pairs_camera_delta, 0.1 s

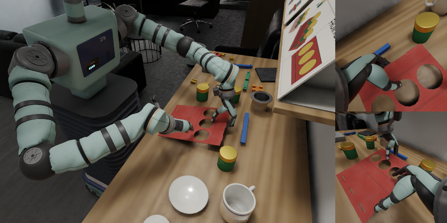R 42 62 739, -5 24 97, 99 11 3, 61, tips 13 -11 103, 13 89 104, 5 36 62. L 203 50 787, -48 72 50, -83 -56 1, 36, tips 13 -15 104, 18 -63 105, 3 -63 105. Base. Camera 606, -5 -75 -66

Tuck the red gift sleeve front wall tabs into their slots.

R: position x=-27 y=+0 z=+5 rotation rx=+8.1 ry=-5.2 rz=-1.6 grip=-1 thumb thumb_x=+0 thumb_y=+0 thumb_z=+0 index index_x=+0 index_y=-1 index_z=+0 middle middle_x=+0 middle_y=+0 middle_z=+0 | L: position x=+0 y=+0 z=+0 grip=+1 thumb thumb_x=+0 thumb_y=+0 thumb_z=+0 index index_x=+0 index_y=+0 index_z=+0 middle middle_x=+0 middle_y=+0 middle_z=+0 | base forward=+0 left=+0 turn_left=+0.0
